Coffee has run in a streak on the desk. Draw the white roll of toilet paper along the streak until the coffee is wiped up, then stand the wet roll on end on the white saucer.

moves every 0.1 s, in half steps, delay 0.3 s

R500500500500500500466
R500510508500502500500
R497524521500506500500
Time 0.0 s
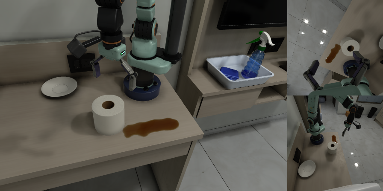C540 R486572345500600500411500546092e500496406

R493546539500516500500
R490566554500526500500
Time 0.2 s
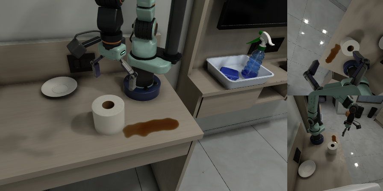C540 R486572345500600500411500546091e500496406

R489582564500536500500
R490594568500542500500
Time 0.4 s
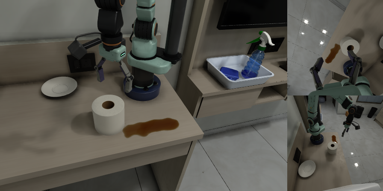C540 R485574347500600500412500548063e500496407

R491600564500540500500
R493604555500534500500
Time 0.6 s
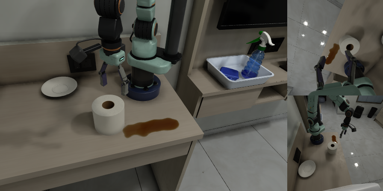C540 R484580351500600500416500555058e500496408

R493592541500524500500
R496576526
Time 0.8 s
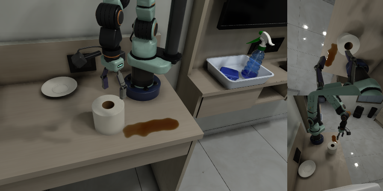C540 R483588357500600500423500564058e499496408

R499552513
R499528506
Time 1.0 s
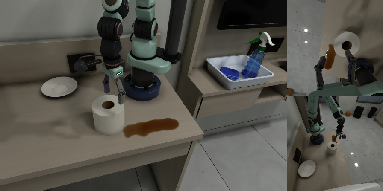C540 R483596361500600500430500571058e498496406

hold
hold
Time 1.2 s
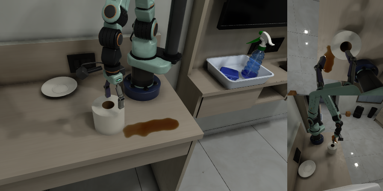C540 R482602363500600500432500574058e496498402

hold
R500516500
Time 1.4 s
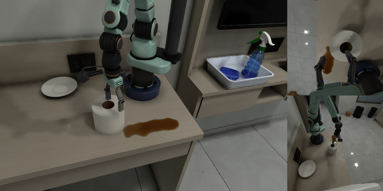C540 R482605363500600500433500574058e496499400

R502534500
R502556500
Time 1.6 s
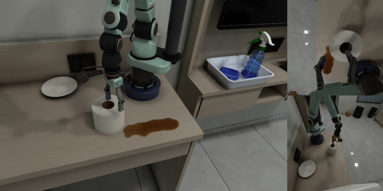C540 R482605363500600500433500574058e495499400

R502568500
R500574500
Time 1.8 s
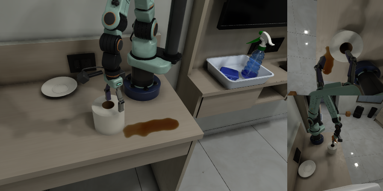C540 R482606363500600500433500574058e495499400

R500574500
R500562500
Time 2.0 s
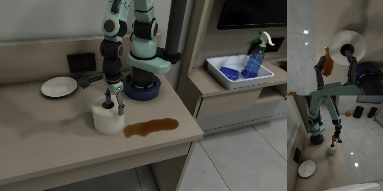C540 R482611363500600500433500574058e494501396

R500548500
R500528500
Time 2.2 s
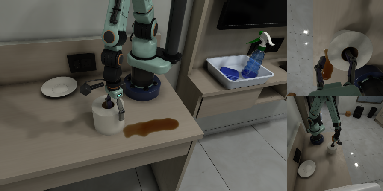C540 R483617363500600500433500574058e492504391

hold
hold
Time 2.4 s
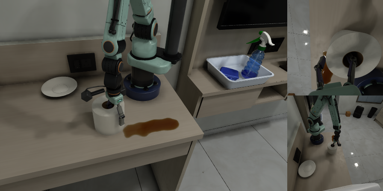C540 R483622363500600500433500574058e490507386

hold
hold
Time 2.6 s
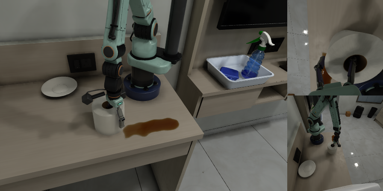C540 R483624363500600500433500574058e489509383

R500500500500500500465
hold
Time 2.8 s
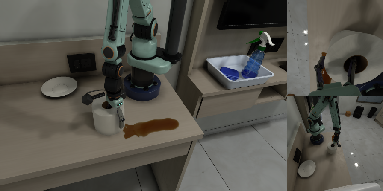C540 R483624363500600500433500574058e489510383

hold
hold
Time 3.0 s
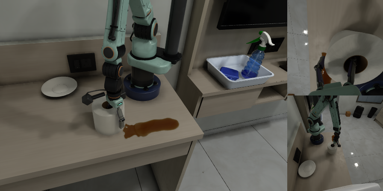C540 R483624363500600500433500574058e489510383

hold
hold
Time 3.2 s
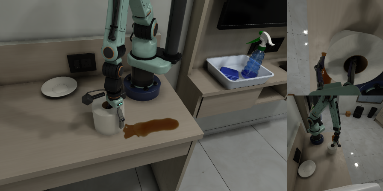C540 R483624363500600500433500574055e489510383

hold
R500502500
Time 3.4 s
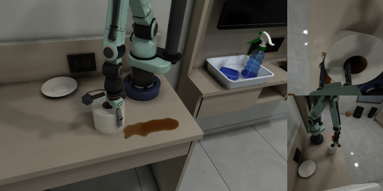C540 R482624363500600500433500574035e489510383

hold
hold
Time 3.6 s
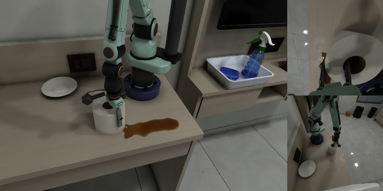C540 R483624363500600500433500574033e489510383

R503502497
R510504491
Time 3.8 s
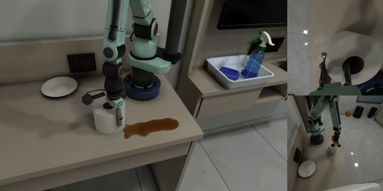C540 R483624363500600500432500574032e489510383

R519504483
R525502477500500500490
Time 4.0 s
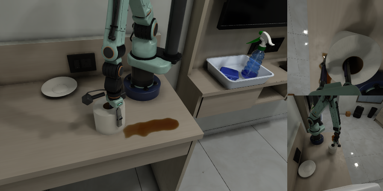C540 R483624363500600500432500574031e489509383

R531502474
R533502474
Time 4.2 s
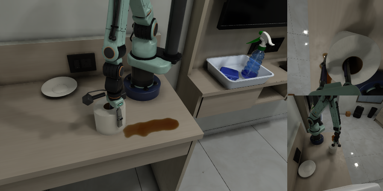C540 R483624363500600500433500574030e490510383

R535502473
R535502473
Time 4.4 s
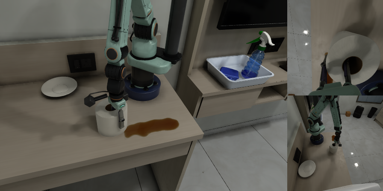C540 R485624361500600500433500574030e490510382

R537502475
R538502479
